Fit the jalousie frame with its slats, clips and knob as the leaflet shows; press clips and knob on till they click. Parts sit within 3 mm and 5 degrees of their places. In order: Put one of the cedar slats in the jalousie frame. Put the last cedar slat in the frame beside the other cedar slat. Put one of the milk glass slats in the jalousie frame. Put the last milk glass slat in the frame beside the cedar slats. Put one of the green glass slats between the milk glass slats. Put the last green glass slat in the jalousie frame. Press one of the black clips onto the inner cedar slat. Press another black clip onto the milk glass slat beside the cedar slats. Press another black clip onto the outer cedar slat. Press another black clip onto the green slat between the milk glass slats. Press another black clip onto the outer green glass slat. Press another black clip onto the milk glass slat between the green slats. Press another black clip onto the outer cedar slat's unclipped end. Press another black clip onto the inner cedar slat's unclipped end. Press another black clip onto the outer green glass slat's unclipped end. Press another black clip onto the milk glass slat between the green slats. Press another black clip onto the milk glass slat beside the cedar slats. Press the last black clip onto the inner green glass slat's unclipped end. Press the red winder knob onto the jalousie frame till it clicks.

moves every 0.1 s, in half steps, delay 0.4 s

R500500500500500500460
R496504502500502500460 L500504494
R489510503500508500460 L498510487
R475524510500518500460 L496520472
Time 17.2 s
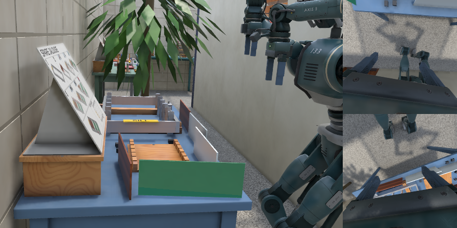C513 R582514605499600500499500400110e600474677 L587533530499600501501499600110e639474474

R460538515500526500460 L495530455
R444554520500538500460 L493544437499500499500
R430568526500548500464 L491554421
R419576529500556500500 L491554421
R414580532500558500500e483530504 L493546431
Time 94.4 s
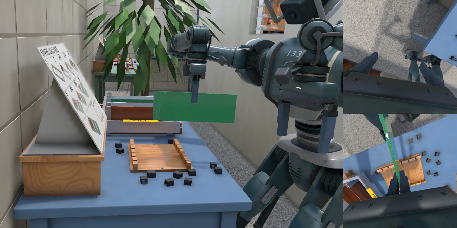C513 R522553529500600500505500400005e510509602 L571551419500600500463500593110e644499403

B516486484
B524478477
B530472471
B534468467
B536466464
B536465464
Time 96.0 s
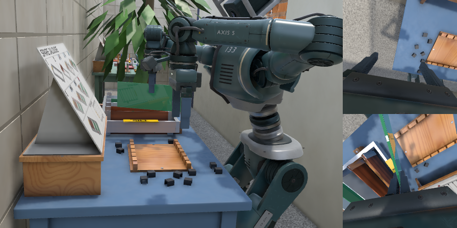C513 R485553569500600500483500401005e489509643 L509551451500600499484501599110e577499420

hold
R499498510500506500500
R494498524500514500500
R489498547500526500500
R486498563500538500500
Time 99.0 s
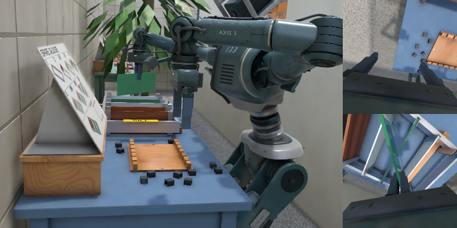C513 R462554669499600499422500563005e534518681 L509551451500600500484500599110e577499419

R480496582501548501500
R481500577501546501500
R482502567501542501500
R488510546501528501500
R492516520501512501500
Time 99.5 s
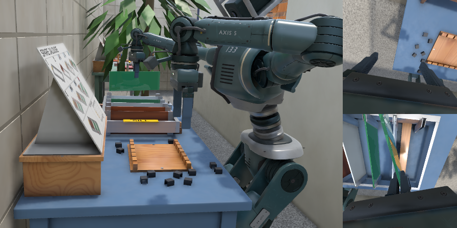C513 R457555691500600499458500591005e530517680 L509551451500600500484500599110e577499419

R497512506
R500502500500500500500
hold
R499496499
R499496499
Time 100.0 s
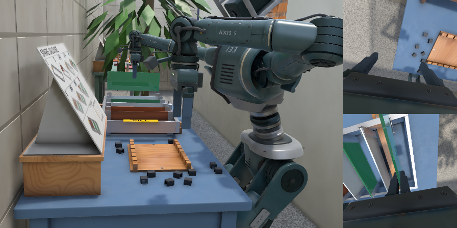C513 R454558704499600500484500599005e523516677 L509551451500600500484500599110e577499419

hold
R501504499
R504510498500500497500
R504514498
R501512499
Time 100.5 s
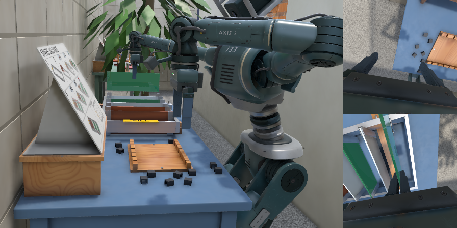C513 R454558704499600500484500599005e523516677 L509551451500600500484500599110e577499419

R500510500
R500508500
R499506499
hold
hold
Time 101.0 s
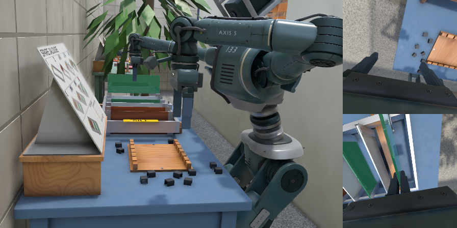C513 R454561703501600500484500599005e523517677 L509551451500600500484500599110e577499419

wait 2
R500508500
R500524500
R500544500
R499560499
R499566499
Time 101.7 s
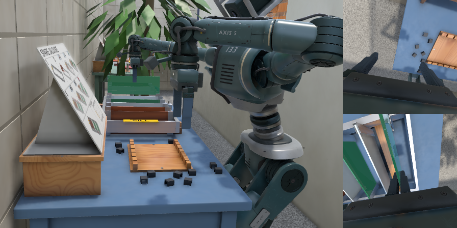C513 R454562703501600500484500599005e523518677 L509551451500600500484500599110e577499419

R499564499
R499552499
R499538499
R499526499
R499518499
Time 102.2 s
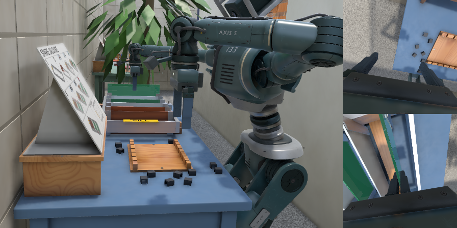C513 R454577704501600500484500599005e524521678 L509551451500600500484500599110e577499419

hold
hold
R499502499
hold
R499502499500500500510
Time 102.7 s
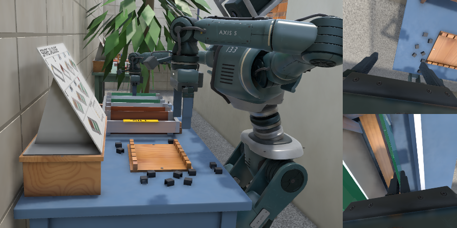C513 R454586704500600500484500599005e524523677 L509551451500600500484500599110e577499419

R499502499500500500506
R501498501500500500510
hold
hold
hold
R500498500
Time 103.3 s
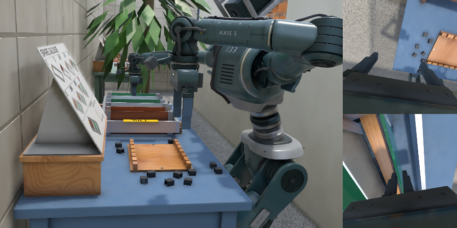C513 R454586703500600500483500599011e524523677 L509551450500600500484500599110e577499419

R500488500
R500474500
R501446496
R505424486501500499508
R517416458
R528428428
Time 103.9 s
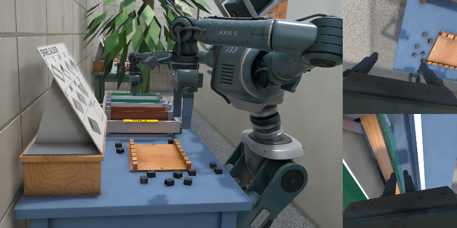C513 R454585703500600500483500599020e524523677 L509551451500600500484500599110e577499419

R539458401499502499500
R548486382
R552504372
R552508369
R551508370
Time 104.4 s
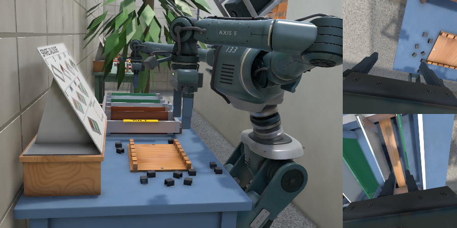C513 R457567695500600501483499599028e531519680 L509551450500600500484500599110e577499419

R552510369
R551510370
R552510369
R551510370499502499500
R552510369e450496487 Le500502500
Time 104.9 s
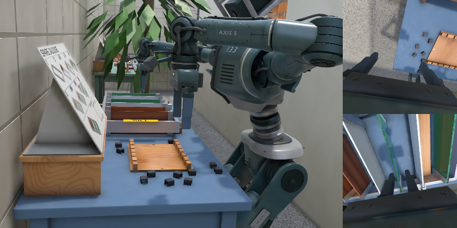C513 R470566662500600501484499599028e542519683 L509551450500600500484500599110e577499419

R551508370
R551506370
R552510369
R552510369497502497500
R551510370e383492418
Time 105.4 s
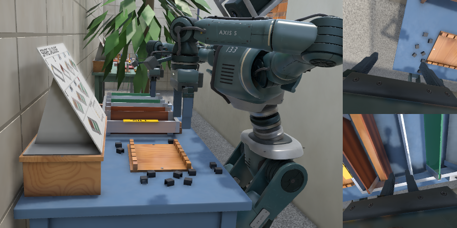C513 R483568628499600501485499599028e535519682 L509551451500600499484500599110e577499419

R550516375e384494399
R546536385e396508391
R539558403e417524398
R527578435
R514582464
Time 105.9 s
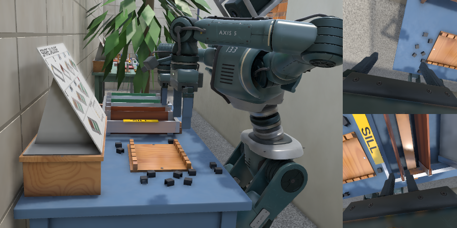C513 R498570590499600501486499599028e502517662 L509551451500600499484501599110e577499419

R508566485
R504542496
R501520499
R499506499
hold
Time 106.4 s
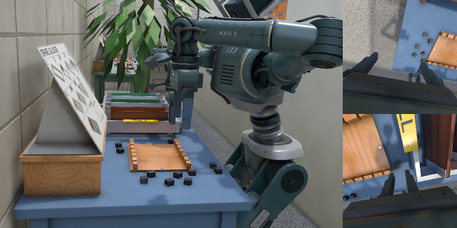C513 R505585572500600500486500599028e490525645 L509551450500600500484500599110e577499419

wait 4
R503500500
hold
hold
hold
R499514499
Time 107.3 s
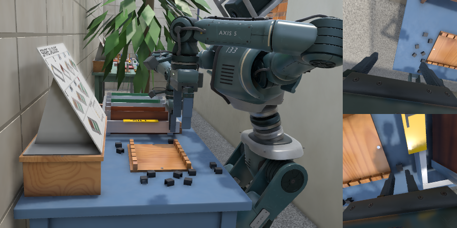C513 R505591571500600500486500599028e490528645 L509551451500600500484500599110e577499419

R499528499501500501500
R497544500
R497550500
R500544500
R500530500500500500472
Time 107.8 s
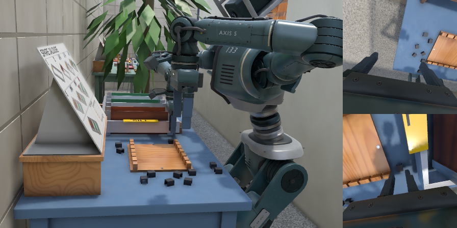C513 R505593571500600500486500599028e490529645 L509551450500600500484500599110e577499419

R500516500
hold
hold
hold
hold
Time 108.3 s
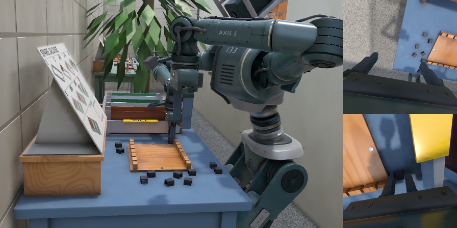C513 R505603571500600501486499599019e490535643 L509551450500600500484500599110e577499419

R500488500
R500472500
R500446500e494464503
R499422501
R494404503
R485398508
R459406522
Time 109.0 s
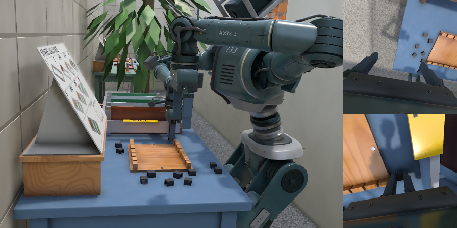C513 R505597571499600501486499599018e490532644 L509551451500600500484500599110e577499419

R431426537500498500500
R406456552
R390482562e538490548
R381496565e530496535
R381502565e521502525
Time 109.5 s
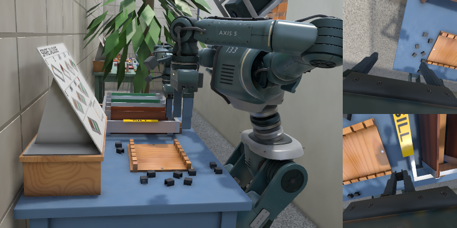C513 R499575575499600500486500599018e491520648 L509551450500600500484500599110e577499419

R381502565500498503500e513500515
R380502566
R381502565
R385504563
R398504556501498501500
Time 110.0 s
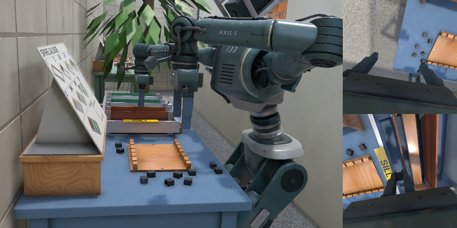C513 R466571593500600500485500599018e500518660 L509551451500600500484500599110e577499419

R416506545
R446514529
R475522512
R492516503
hold
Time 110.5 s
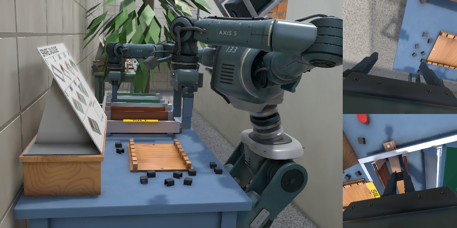C513 R439571608500600500484500599018e497518656 L509551451500600500484500599110e577499419

R500502500
hold
hold
hold
R501508501
R501514501
